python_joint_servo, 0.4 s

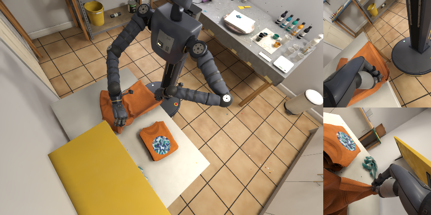R joints 63 4 -66 64 62 -36 -30, 662 152 163, 43 21 -88, 22 92 33, 0, tips 16 40 125, 23 51 126, 7 50 126, -12 47 122, -27 49 110. L joints 54 69 -79 133 84 -60 -41, 306 187 90, 3 15 -99, 16 98 15, 0, tips 13 -46 123, 21 -53 127, 2 -50 127, -12 -47 122, -28 -49 110. Torso joints 705. Base. Camera 812 458 1040, -42 -21 -89, -65 75 13
right.servo_j([1.105, 0.061, -1.156, 1.117, 1.076, -0.635, -0.518])
right.gripper.move(0.000)
right.move_thumb(0.016, 0.040, 0.125)
right.move_index(0.023, 0.051, 0.126)
right.move_middle(0.007, 0.050, 0.126)
right.move_ring(-0.012, 0.047, 0.122)
right.move_little(-0.027, 0.049, 0.110)
left.servo_j([0.944, 1.204, -1.372, 2.320, 1.463, -1.042, -0.718])
left.gripper.move(0.000)
left.move_thumb(0.013, -0.046, 0.123)
left.move_index(0.021, -0.053, 0.127)
left.move_middle(0.002, -0.050, 0.127)
left.move_ring(-0.012, -0.047, 0.122)
left.move_little(-0.028, -0.049, 0.110)
torso.move(0.705)
base.move(0.000, 0.000, 0.000)

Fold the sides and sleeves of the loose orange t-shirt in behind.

right.servo_j([1.083, 0.038, -1.161, 1.098, 0.971, -0.657, -0.382])
right.move_thumb(0.020, 0.080, 0.102)
right.move_index(0.018, 0.026, 0.114)
right.move_middle(0.005, 0.038, 0.119)
left.servo_j([0.875, 1.247, -1.383, 2.255, 1.534, -0.934, -0.876])
left.move_thumb(0.021, -0.081, 0.102)
left.move_index(0.019, -0.027, 0.114)
left.move_middle(0.005, -0.036, 0.119)
left.move_ring(-0.012, -0.048, 0.122)
